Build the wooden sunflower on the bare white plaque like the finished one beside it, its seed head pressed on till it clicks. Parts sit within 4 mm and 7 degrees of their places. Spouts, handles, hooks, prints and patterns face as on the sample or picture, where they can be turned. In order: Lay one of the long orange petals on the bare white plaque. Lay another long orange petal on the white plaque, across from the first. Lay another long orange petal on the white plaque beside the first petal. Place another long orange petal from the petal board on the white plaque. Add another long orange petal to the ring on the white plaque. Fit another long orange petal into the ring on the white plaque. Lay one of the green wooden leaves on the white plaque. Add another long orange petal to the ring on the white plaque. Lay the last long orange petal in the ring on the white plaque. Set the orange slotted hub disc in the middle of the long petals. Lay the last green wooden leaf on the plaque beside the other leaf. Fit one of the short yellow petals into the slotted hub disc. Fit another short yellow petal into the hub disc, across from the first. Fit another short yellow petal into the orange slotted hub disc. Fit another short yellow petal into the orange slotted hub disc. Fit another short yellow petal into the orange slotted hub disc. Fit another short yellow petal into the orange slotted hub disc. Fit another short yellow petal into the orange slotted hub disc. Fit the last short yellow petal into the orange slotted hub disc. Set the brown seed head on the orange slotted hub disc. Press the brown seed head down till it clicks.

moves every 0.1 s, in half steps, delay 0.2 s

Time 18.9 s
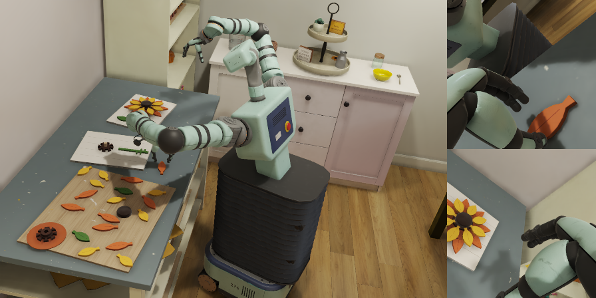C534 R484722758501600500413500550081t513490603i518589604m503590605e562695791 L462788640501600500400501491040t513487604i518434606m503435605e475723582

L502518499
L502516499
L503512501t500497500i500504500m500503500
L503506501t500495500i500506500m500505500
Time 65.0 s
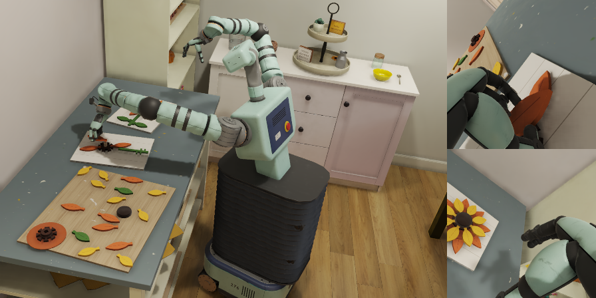C534 R484722758501600500413500550081t513490603i518589604m503590605e562695791 L387786669500600498532502595017t513482591i514441591m505463555e451728643

L494526511500510500500t501498499
L500522504t501499499i501503499
L502510499m500500501
L503502497m500500502
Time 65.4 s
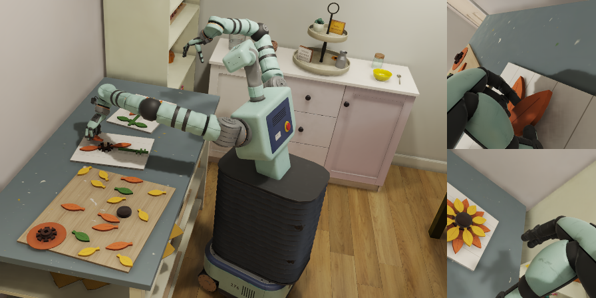C534 R484722758501600500413500550081t513490603i518589604m503590605e562695791 L384790672500600498541502591017t513482591i514441591m505463555e450731646

L504498499t499499499i500503499
hold
hold
L501498497503502501500
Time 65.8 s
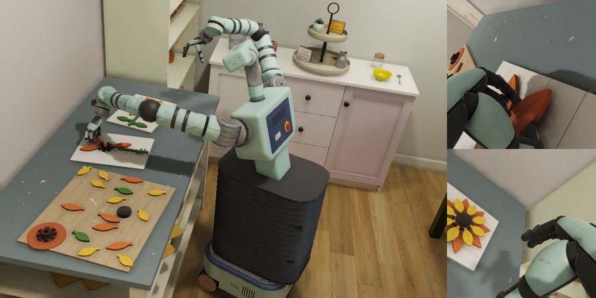C534 R484722758501600500413500550081t513490603i518589604m503590605e562695791 L384791672500600498541502591017t513482590i514441592m505463557e450732645

L500500496
L502502495
L502504495500502500500
L503504497
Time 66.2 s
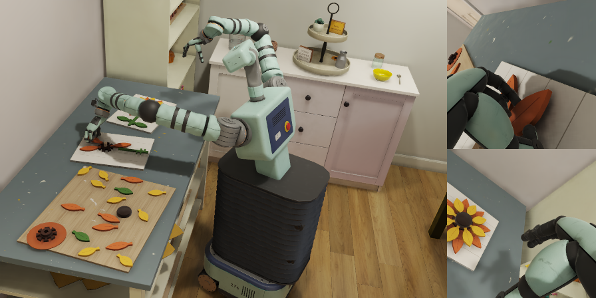C534 R484722758501600500413500550081t513490603i518589604m503590605e562695791 L384792672499600500542501591017t513482590i514441592m505463557e450732644

L504504499
L502504499
L502502499
hold
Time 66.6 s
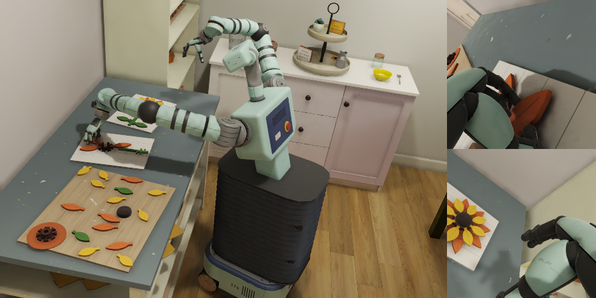C534 R484722758501600500413500550081t513490603i518589604m503590605e562695791 L384794672499600500542501591017t513482590i514441592m505463557e450733644

hold
L504496500
hold
L504496499
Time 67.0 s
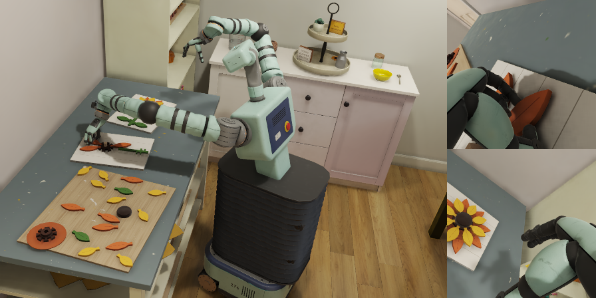C534 R484722758501600500413500550081t513490603i518589604m503590605e562695791 L384794672499600500542501591017t513482590i514441592m505463557e450733644

hold
L504496499500498500500t500499500i500502500
Lt500499500i500501500
L504496499500498500500t500501500i500499500
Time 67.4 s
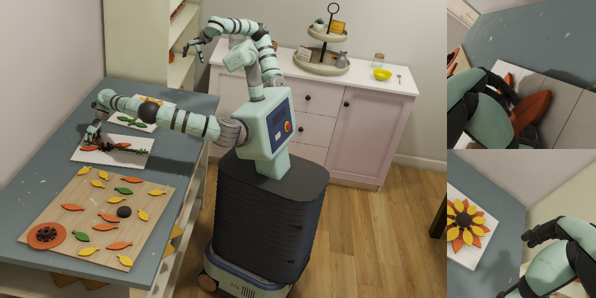C534 R484722758501600500413500550081t513490603i518589604m503590605e562695791 L384794672499600500542501591017t513482591i514441592m505463557e450733644

Lt500502500i500498500
Lt500503500i500498500
Lt500504500i500497500
L504496499i500497500m500500501
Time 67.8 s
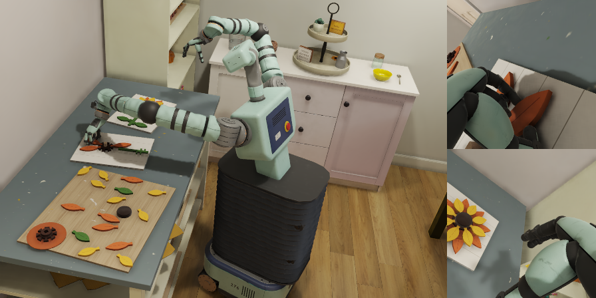C534 R484722758501600500413500550081t513490603i518589604m503590605e562695791 L384794672499600500541501591020t513484591i514439592m505463557e450733645

Lt500501500m500500503
Lm500500504
Lm500500504
hold
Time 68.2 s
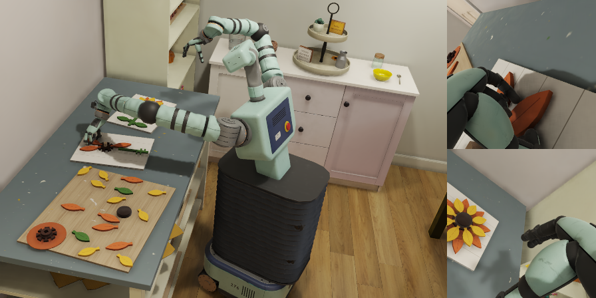C534 R484722758501600500413500550081t513490603i518589604m503590605e562695791 L384794672499600500541501591024t513486591i514436592m505463559e450733645

hold
Lm500500501
L506496498
hold
hold
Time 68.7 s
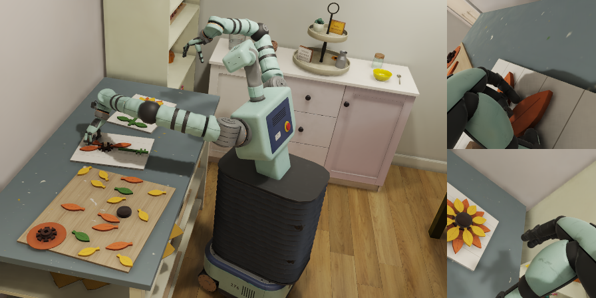C534 R484722758501600500413500550081t513490603i518589604m503590605e562695791 L384794671499600500541501591024t513486591i514436592m505463562e450733644

hold
L504482499t500501500i499499499
L505466496
L509466484500498500500
L513472469500494500500
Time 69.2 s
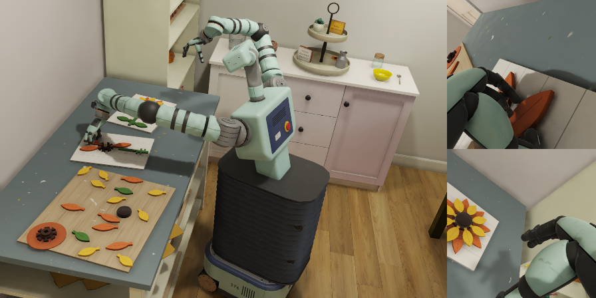C534 R484722758501600500413500550081t513490603i518589604m503590605e562695791 L384791671499600500541501591025t513487591i513435591m505463562e450731644

L521474446500492500500
L530476425500490500500
L536484408500488500500e508484417
L539492398499486498500e514490412
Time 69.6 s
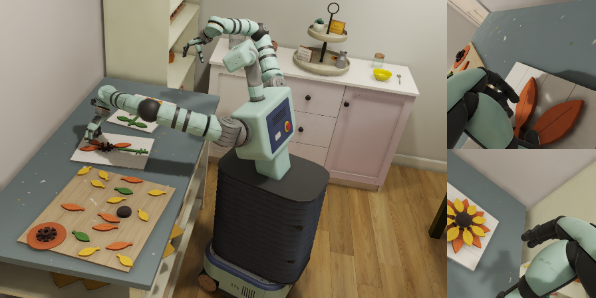C534 R484722758501600500413500550081t513490603i518589604m503590605e562695791 L387786662499600500537501593025t513487591i513435591m505463562e451725631

L540500396499484498500e518494417
L540504396497484499500e526498420
L538504396497484499500
L540504396500484500500
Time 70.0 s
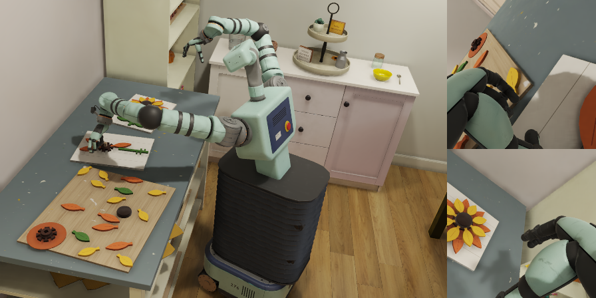C534 R484722758501600500413500550081t513490603i518589604m503590605e562695791 L396785640499600499527501596025t513487591i513435591m505463562e456722611

L540502396500486500500
L540502396499486498500
L541500397499484498500
L539500398499484498500
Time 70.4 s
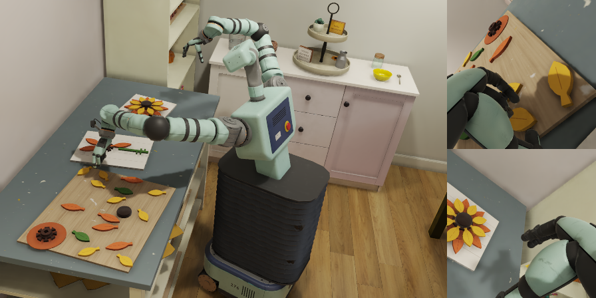C534 R484722757501600500413500550081t513490603i518589604m503590605e562695791 L405787614499600499515501599025t513487591i513435591m505463562e465722593

L539500398500484500500
L539498398498486501500
L541496399497486499500
L541496397500484500500
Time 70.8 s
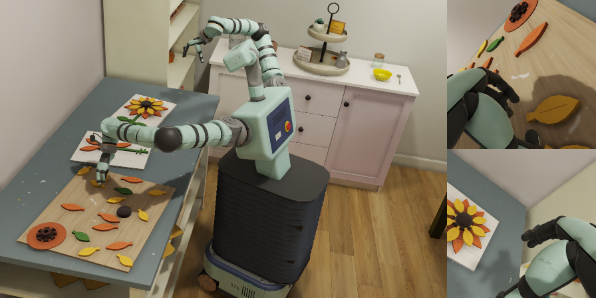C534 R484722758501600500413500550081t513490603i518589604m503590605e562695791 L413788591499600499503501600025t513487591i513435591m505463562e477724579

L539496398500484500500
L539496398498486501500
L539496398498486501500e543510474
L540496400499486498500
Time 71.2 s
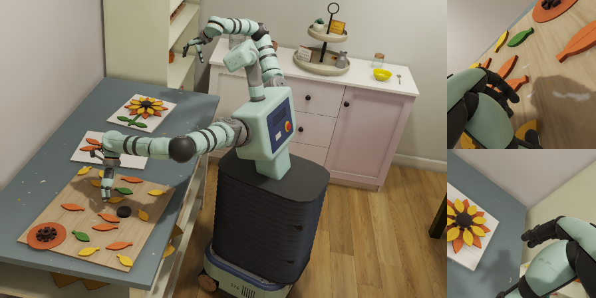C534 R484722758501600500413500550081t513490603i518589604m503590605e562695791 L420788571500600499493501600025t513487591i513435591m505463562e489725571

L541496399499486498500
L541496397498484501500
L539498398498484501500
L538500401498486501500
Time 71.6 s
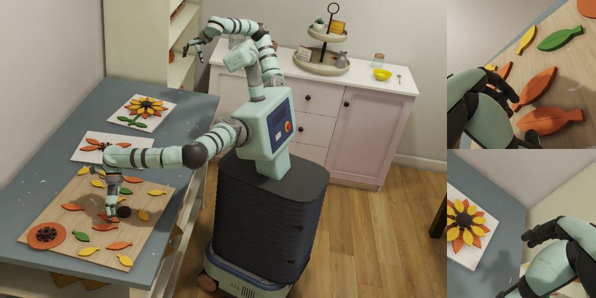C534 R484722758501600500413500550081t513490603i518589604m503590605e562695791 L430788545500600499480501598025t513487591i513435591m505463562e499727566

L533502416498488501500
L529502432498490501500
L520504453498494501500
L512506471498496501500
